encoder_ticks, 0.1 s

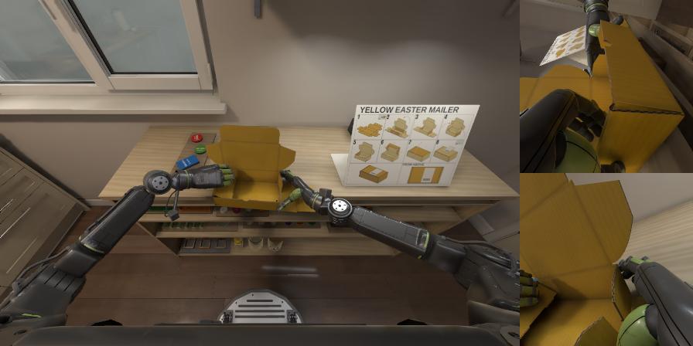R joints 35 50 -70 103 133 5 -10, 475 -60 883, 8 92 -39, 99 -4 11, 96, tips 15 -31 111, 21 125 112, 4 126 113, -12 125 109, -29 121 88. L joints 23 43 -30 105 82 -45 -84, 508 136 901, 66 -23 -72, 9 97 -22, 38, tips 15 -20 124, 21 -73 126, 4 -73 125, -12 -74 122, -28 -76 110. Torso joints 439. Base. Head 0 49. Camera 100 0 1406, 66 0 -75, 0 -100 0
2447,2619,1257,3221,3564,2100,1938,96,15,-31,111,21,125,112,4,126,113,-12,125,109,-29,121,88,2306,2538,1705,3246,2981,1540,1094,38,15,-20,124,21,-73,126,4,-73,125,-12,-74,122,-28,-76,110,439,0,0,2048,2047,2601

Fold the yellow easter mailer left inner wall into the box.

2448,2619,1255,3221,3564,2101,1938,96,15,-31,111,21,125,112,4,126,113,-12,125,109,-29,121,88,2306,2537,1705,3244,2981,1541,1093,38,15,-20,124,21,-72,125,4,-74,126,-13,-73,122,-28,-76,110,439,0,0,2048,2047,2600
